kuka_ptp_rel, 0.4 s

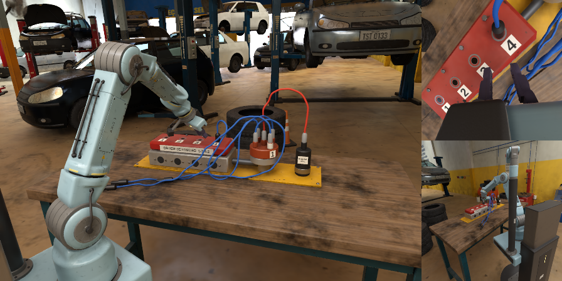R joints 4 23 22 102 -52 37 52, 628 86 169, 54 -9 -84, -25 -97 -5, 30. Torso joints 482. Base. Camera -201 -666 529, 72 61 -33, 63 -78 -5

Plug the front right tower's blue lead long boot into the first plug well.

PTP_REL {A1 1.65, A2 -4.01, A3 6.73, A4 0.96, A5 13.74, A6 14.99, A7 -8.24}
GRIP(33.1)
